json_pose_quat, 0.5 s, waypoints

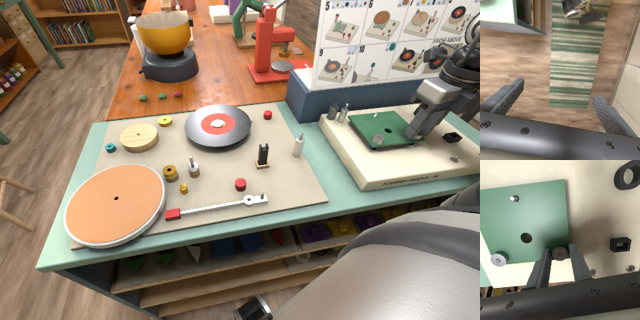R 214 -581 76, 0 0 -100, -27 -96 0, 29. L 290 350 211, 0 0 -100, -87 50 0, 110. Base. Head -32 48. Camera 107 -42 396, 57 -35 -74, -53 -85 0
{"right": {"position": [0.214, -0.581, 0.076], "rotation": [0.002, 0.991, -0.136, -0.001], "gripper": 0.029}, "left": {"position": [0.290, 0.350, 0.211], "rotation": [0.001, 0.502, -0.865, 0.000], "gripper": 0.110}, "base": [0.000, 0.000, 0.000], "head": [-0.558, 0.836]}

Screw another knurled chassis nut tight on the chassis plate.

{"right": {"rotation": [0.002, 0.911, 0.412, 0.000]}, "head": [-0.555, 0.836]}
